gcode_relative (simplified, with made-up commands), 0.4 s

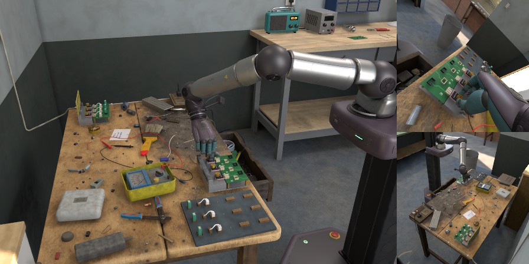R 555 -175 60, 0 0 -100, -12 99 0, 1, tips 16 36 124, 16 60 126, 7 45 70, -10 42 62, -22 41 56. Base. Camera 860 867 714, -22 -86 -46, -97 25 -1

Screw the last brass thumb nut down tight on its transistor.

G91 G1 X0.0 Y0.0 Z0.0 A0.0 B0.0 C0.0 S8.3
M100 (thumb) -5.7 -17.8 4.8
M100 (index) 0.0 18.1 4.3
